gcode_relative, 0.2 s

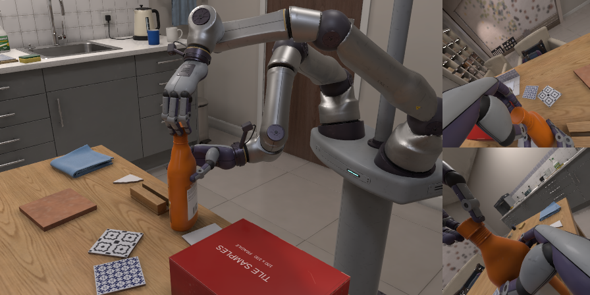R 678 96 142, 84 49 -21, 50 -86 0, 60, tips 17 6 137, 25 82 137, 5 83 137, -15 86 134. L 677 104 266, 0 0 -100, -70 -72 0, 30, tips 17 -27 137, 25 -74 138, 5 -73 138, -13 -66 134. Camera 906 998 589, -32 -87 -38, -94 35 -1

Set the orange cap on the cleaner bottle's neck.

T1 G91 G1 X0.0 Y0.0 Z0.0 A0.0 B0.0 C0.0 S45.1
T2 G91 G1 X-0.6 Y0.3 Z-1.9 A-0.3 B0.3 C-3.1 S15.3
